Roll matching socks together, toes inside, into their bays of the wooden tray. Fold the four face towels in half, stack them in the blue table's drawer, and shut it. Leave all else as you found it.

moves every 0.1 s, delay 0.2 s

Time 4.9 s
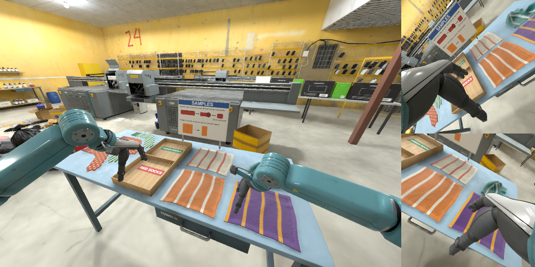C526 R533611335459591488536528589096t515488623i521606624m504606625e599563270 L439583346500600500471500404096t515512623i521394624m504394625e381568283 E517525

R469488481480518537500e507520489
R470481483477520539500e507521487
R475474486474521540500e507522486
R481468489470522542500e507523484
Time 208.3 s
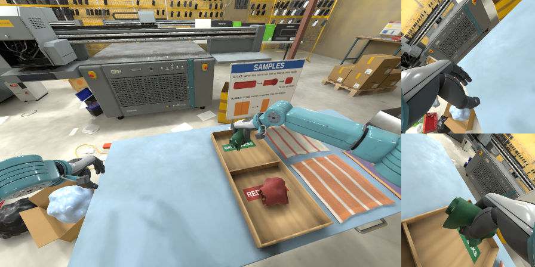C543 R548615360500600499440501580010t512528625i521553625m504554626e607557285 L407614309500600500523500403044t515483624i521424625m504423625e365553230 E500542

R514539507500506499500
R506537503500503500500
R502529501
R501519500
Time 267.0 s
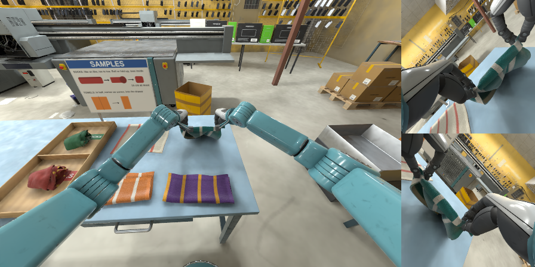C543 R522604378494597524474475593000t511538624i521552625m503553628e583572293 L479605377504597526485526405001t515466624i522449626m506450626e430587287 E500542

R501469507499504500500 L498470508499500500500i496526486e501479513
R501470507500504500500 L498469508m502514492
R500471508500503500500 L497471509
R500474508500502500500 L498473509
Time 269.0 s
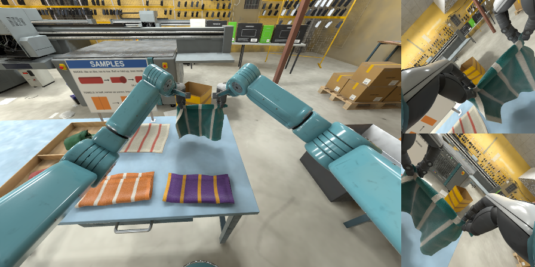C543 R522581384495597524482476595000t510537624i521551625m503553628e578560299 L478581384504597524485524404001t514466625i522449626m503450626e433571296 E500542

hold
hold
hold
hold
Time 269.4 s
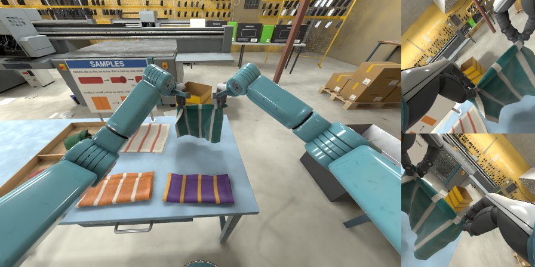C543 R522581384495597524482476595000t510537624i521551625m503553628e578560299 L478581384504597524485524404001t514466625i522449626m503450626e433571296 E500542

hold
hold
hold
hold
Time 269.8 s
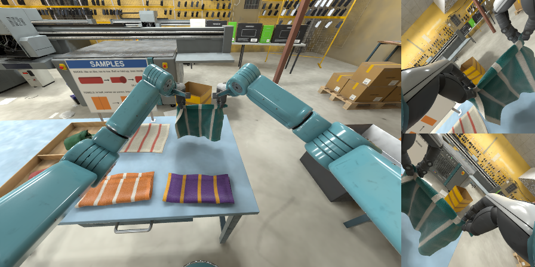C543 R522581384495597524482476595000t510537624i521551625m503553628e578560299 L478581384504597524485524404001t514466625i522449626m503450626e433571296 E500542

hold
hold
hold
hold
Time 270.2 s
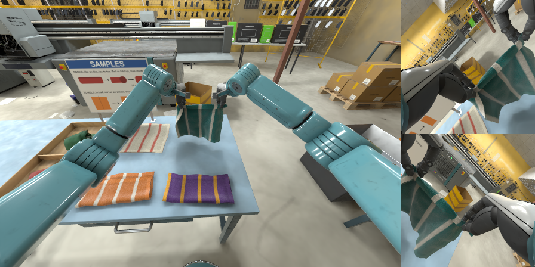C543 R522581384495597524482476595000t510537624i521551625m503553628e578560299 L478581384504597524485524404001t514466625i522449626m503450626e433571296 E500542

hold
hold
hold
hold
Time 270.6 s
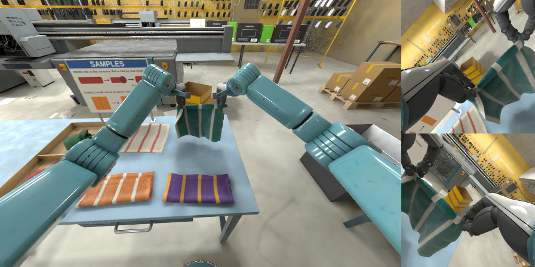C543 R522581384495597524482476595000t510537624i521551625m503553628e578560299 L478581384504597524485524404001t514466625i522449626m503450626e433571296 E500542

hold
hold
hold
hold
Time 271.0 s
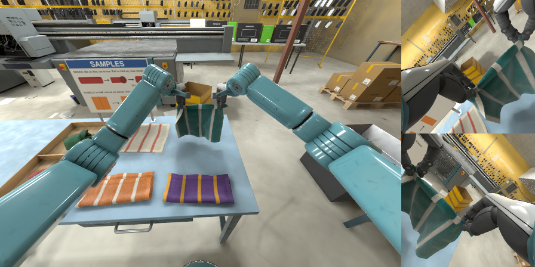C543 R522581384495597524482476595000t510537624i521551625m503553628e578560299 L478581384504597524485524404001t514466625i522449626m503450626e433571296 E500542

hold
hold
hold
hold
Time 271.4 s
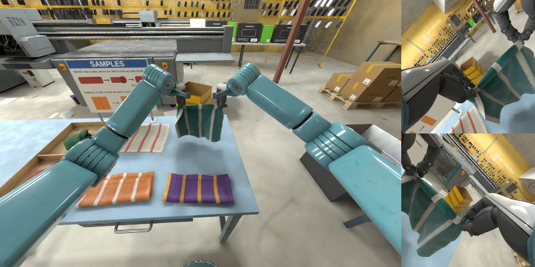C543 R522581384495597524482476595000t510537624i521551625m503553628e578560299 L478581384504597524485524404001t514466625i522449626m503450626e433571296 E500542

hold
R501501498 L500501498 B501500500
R502501496 L500501495 B504501500
R502501494 L500501493 B506501500
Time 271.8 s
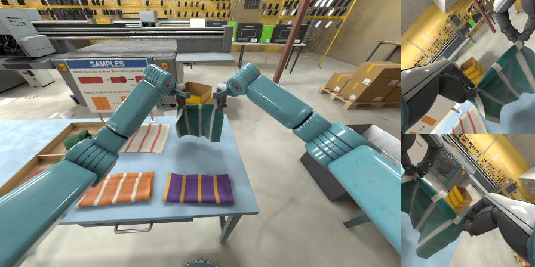C543 R522581384495597524482476595000t510537624i521551625m503553628e578560299 L478581384504597524485524404001t514466625i522449626m503450626e433571296 E500542

R502502492 L501501492 B508502500
R503501489 L502501490 B511502500
R503500487 L502501488 B512502500
R504501487 L502501487 B513503500
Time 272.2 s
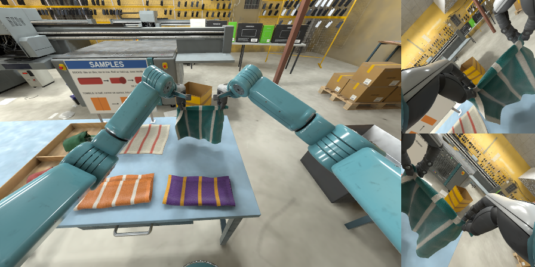C543 R522581380495597524482475595000t510537624i521551625m503553628e581561298 L479581380504597524485524404001t514466625i522449626m503450626e432574295 E500542

R504501486 L502500485 B514503500
R503501485 L502500485 B515503500
R504501485 L502501486 B514503500
R504501485 L502500486 B514503500
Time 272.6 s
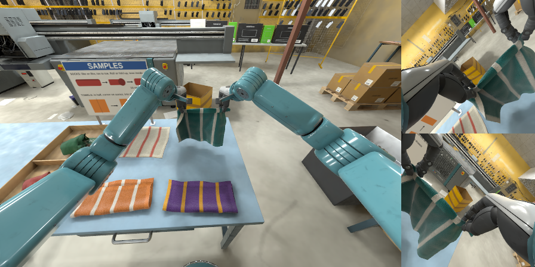C543 R524581374495597524482475595000t510537624i521551625m503553628e585563296 L480581374504597524485524404001t514466625i522449626m503450626e431577293 E500542

R503500486e510499496 L502499486 B513502500
R503500488 L502501487 B512502499
R504500489 L502501489 B510502499
R502501490 L501500491 B508502500
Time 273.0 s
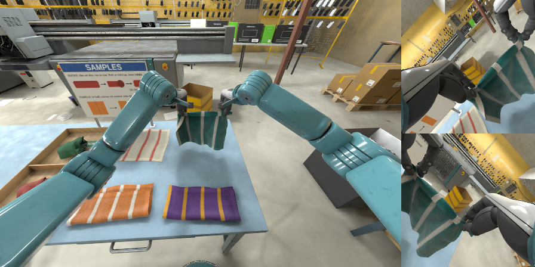C543 R525581369495597524482475595000t510537624i521551625m503553628e588564294 L481581368504597524485524404001t514466625i522449626m503450626e430579291 E500542

R502500493 L501500493 B506501501
R502500495 L500500495 B504501500
hold
hold
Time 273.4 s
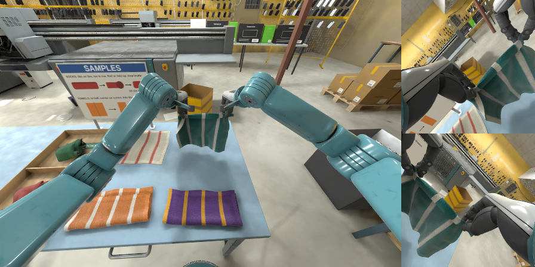C543 R526581366495597524482475595000t510537624i521551625m503553628e591564293 L482581365504597524485524404001t514466625i522449626m503450626e429580291 E500542

hold
R500500500 L500500500
hold
R500500499 L500500499
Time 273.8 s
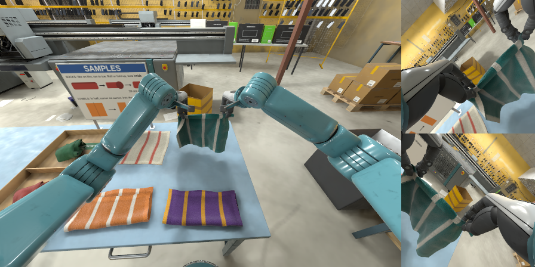C543 R526581365495597524482475595000t510537624i521551625m503553628e591564293 L482581365504597524485524404001t514466625i522449626m503450626e429580291 E500542

R499500494 L499500494
R499500489 L499500489
R498500483499500500500 L498500484499500500500
R498501480 L498500480
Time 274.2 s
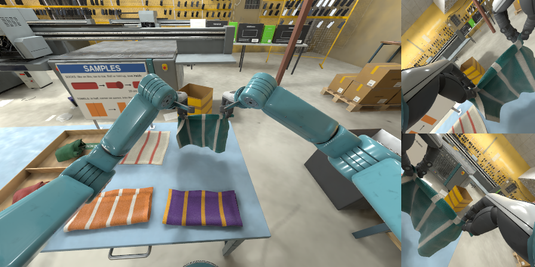C543 R525581363495597524482475595000t510537624i521551625m503553628e592564293 L482581362504597524485524404001t514466625i522449626m503450626e429581290 E500542

R498501478499500499500 L498500479499500501500
R498500478499500499500 L499499479498500501500
R498500478498500499500 L499500478
R498501478 L499500478
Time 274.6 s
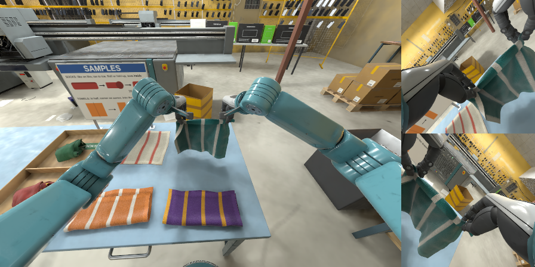C543 R524581355496597523482477595000t510537624i521551625m503553628e593566292 L481581354503597523485523404001t514466625i522449626m503450626e427584288 E500542

R498501478498500500500 L499500478498500500500
R499501479498500500500 L499501478
R500503479 L500503479
R500505479498500500500e506501496 L500505479498500501500
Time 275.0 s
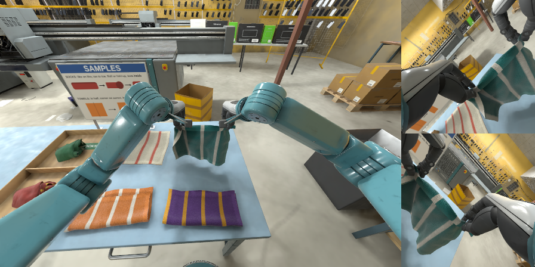C543 R524581345496598521482479596000t510537624i521551625m503553628e595567290 L481581345504598521485521403001t514466625i522449626m503450626e426586287 E500542

R500508479 L500508480
R500510481498500499500 L500510482
R500514486498500499500 L500514486498500500500
R500516493498500499500 L500517492497500500500
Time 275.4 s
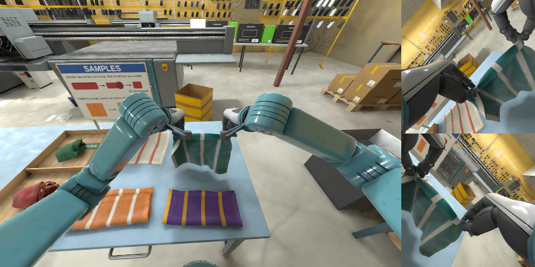C543 R524585335497598519482481597000t510537624i521551625m503553628e597569288 L481585335503598519485519403001t514466625i522449626m503450626e424590283 E500542

R500518502497500500500 L500518502497500501500
R500518510497500500500 L500517510497501501500m502514492
R500517515 L500517515
R500516516498500499500 L500517516498500500500
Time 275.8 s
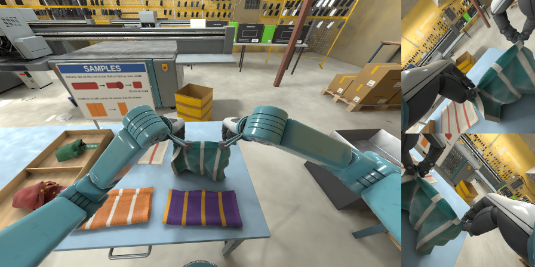C543 R524591335497599516482484597000t510537624i521551625m503553628e597571287 L481591334502599516485516402001t514466625i522449626m503450626e424593281 E500542

R500516516 L500516516498500500500i496526486
R500516516498500500500 L500515516498500500500
R500515516 L500515516
R500515516499499500500 L500515516499500500500
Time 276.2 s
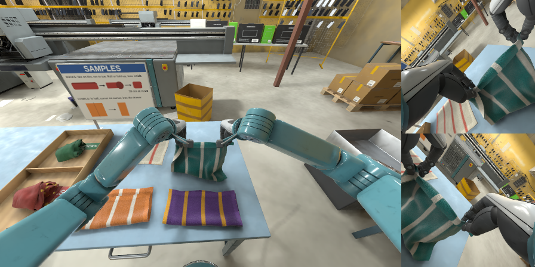C543 R524598341498599513482487597000t510537624i521551625m503553628e596573287 L481598341502599512484512402001t515466625i522449626m505450626e424594280 E500542

R500515517499499500500 L500514517499500500500
R500514517498500500500 L500514517498500500500
R501514517 L499514517
R500514517499500500500e494500504 L499514517499500500500e501497504
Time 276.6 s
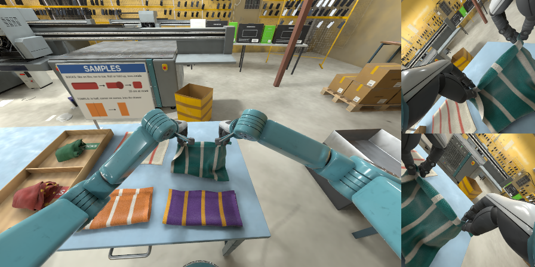C543 R524606349498600510481490598000t510537624i521551625m503553627e593576287 L481606349502600510484510402001t515466625i522450626m505450626e425594280 E500542

R500514516499500500500 L500514516499500501500
R500514517499500499500 L500515516499500501500
R500515516499500499500 L500515516499500500500
R500515516499500500500 L499515517499500500500
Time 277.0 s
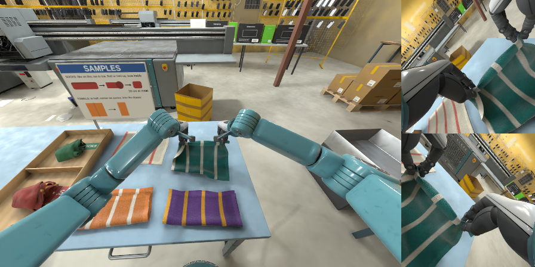C543 R523612356499600508481492598000t510537624i521551625m503553627e590576289 L481612356501600508484508402001t515466625i522450626m505450626e427592282 E500542

R500515516499500500500 L499515517499500500500
R500515517499500500500 L500515516499500500500
R501515517499500500500 L500515516499500500500
R501515516499500500500 L500515516499501500500
